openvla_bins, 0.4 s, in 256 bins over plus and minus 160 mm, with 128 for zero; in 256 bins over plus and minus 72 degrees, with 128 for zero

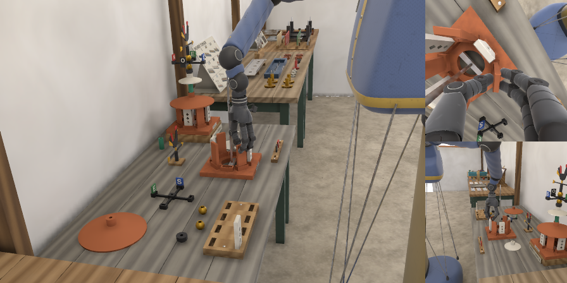R 115 21 1687, 6 93 36, 53 27 -80, 9, tips 0 -16 176, 15 16 177, -15 15 178. Base. Camera 784, -6 -92 -38

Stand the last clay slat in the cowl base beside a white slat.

126 104 118 128 128 128 40 128 122 128 128 133 128 128 134 128 128 128 128
